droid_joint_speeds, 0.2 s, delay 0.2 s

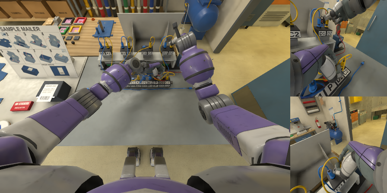R joints 53 14 -22 83 -5 -60 94, 688 -166 180, 61 43 -67, 59 -81 1, 0, tips 21 33 107, 20 53 103, 6 43 65, -10 42 57. L joints 58 10 -51 63 81 -43 3, 513 -119 65, -33 -65 -68, -88 47 -2, 0, tips 20 -37 104, 20 -52 104, 6 -44 66, -10 -41 59. Torso joints 488. Base. Head 0 63. Camera 115 0 560, 46 0 -89, 0 -100 0

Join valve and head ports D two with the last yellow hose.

[0.01, -0.01, 0.00, -0.02, 0.00, 0.01, 0.00, 1.00, 0.000, 0.000, 0.000, 0.000, 0.000, 0.000, 0.000, 0.000, 0.000, 0.000, 0.000, 0.000, 0.01, -0.01, 0.00, -0.02, 0.00, 0.00, 0.00, 1.00, 0.000, 0.005, 0.003, -0.002, -0.005, 0.003, 0.000, -0.003, 0.006, 0.000, -0.003, 0.007, 0.000, 0.000, 0.000, 0.00, 0.00, 0.00]
